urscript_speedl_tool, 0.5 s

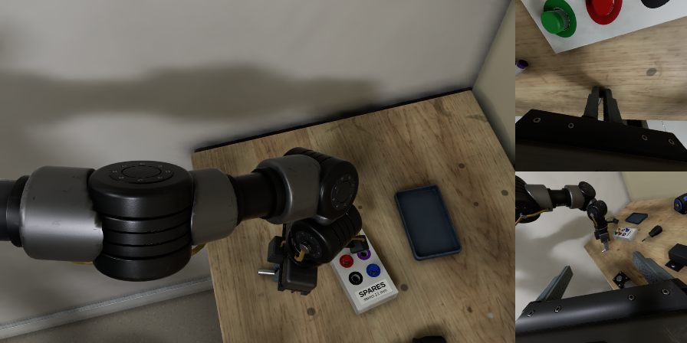R -34 637 -48, 8 30 95, 92 35 -19, 110. L -30 840 286, -33 94 3, -10 0 -99, 10. Camera 855, -7 87 50, 100 8 0

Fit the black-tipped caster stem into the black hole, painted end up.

speedl(in_tool([0.000, 0.000, 0.000, 0.00, 0.00, 0.00]), a=5) # right
rq_move(0) # right
speedl(in_tool([-0.014, 0.004, -0.068, -0.17, 0.40, 0.18]), a=5) # left
rq_move(255) # left
